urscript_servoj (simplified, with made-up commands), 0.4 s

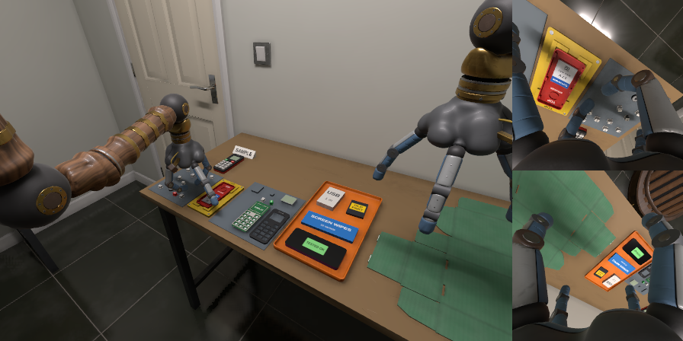R joints 55 76 -109 105 71 -76 -35, 623 -267 1045, 0 0 -100, 0 100 0, 195, tips 0 -110 179, 109 0 179, 0 109 179, -109 0 179. L joints 17 1 3 96 0 -97 -29, 518 396 842, 0 0 -100, -99 16 0, 26, tips 0 23 163, 145 0 157, 0 -22 163, -146 0 157. Torso joints 585. Base. Camera 105 -255 1358, 64 55 -53, 63 -78 -5
right: servoj([0.9547, 1.3345, -1.9068, 1.8401, 1.2423, -1.3195, -0.6028])
right: rq_move(0)
right: set_thumb([0.000, -0.110, 0.179])
right: set_index([0.109, 0.000, 0.179])
right: set_middle([0.000, 0.109, 0.179])
right: set_ring([-0.109, 0.000, 0.179])
left: servoj([0.2966, 0.0128, 0.0474, 1.6822, -0.0004, -1.6947, -0.5085])
left: rq_move(222)
left: set_thumb([0.000, 0.023, 0.163])
left: set_index([0.145, 0.000, 0.157])
left: set_middle([0.000, -0.022, 0.163])
left: set_ring([-0.146, 0.000, 0.157])
set_torso([0.585])
set_base([0.000, 0.000, 0.0000])

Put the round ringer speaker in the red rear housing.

left: servoj([0.4010, 0.0489, 0.1390, 1.6370, -0.0073, -1.6817, -0.9766])
left: rq_move(228)
left: set_thumb([0.000, 0.020, 0.162])
left: set_index([0.146, 0.000, 0.157])
left: set_middle([0.000, -0.020, 0.162])
left: set_ring([-0.144, 0.000, 0.159])
set_base([0.000, 0.000, -0.0005])
